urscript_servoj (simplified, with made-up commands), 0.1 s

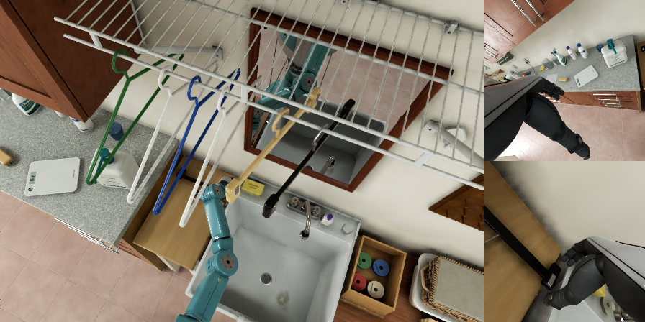R joints 64 45 -40 51 25 -70 41, 613 -571 853, -13 -12 -98, 72 -70 -1, 69, tips 15 5 125, 21 88 125, 4 89 126. L joints 169 22 -104 43 114 -115 22, 404 241 1471, -8 0 -100, -100 0 8, 96, tips 15 12 123, 21 -106 124, 4 -106 125. Torso joints 269. Camera 63 -412 2272, 43 -17 -89, -34 -94 2
right: servoj([1.1226, 0.7768, -0.7060, 0.8921, 0.4421, -1.2173, 0.7230])
right: rq_move(72)
right: set_thumb([0.015, 0.005, 0.125])
right: set_index([0.021, 0.088, 0.125])
right: set_middle([0.004, 0.089, 0.126])
left: servoj([2.9474, 0.3792, -1.8226, 0.7561, 1.9937, -2.0082, 0.3924])
left: rq_move(0)
left: set_thumb([0.015, 0.012, 0.123])
left: set_index([0.021, -0.106, 0.124])
left: set_middle([0.004, -0.106, 0.125])
set_torso([0.269])

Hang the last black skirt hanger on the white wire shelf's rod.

right: servoj([1.1593, 0.7082, -0.7199, 0.7090, 0.4161, -1.1075, 0.6815])
left: servoj([2.9479, 0.3797, -1.8222, 0.7582, 1.9943, -2.0087, 0.3941])
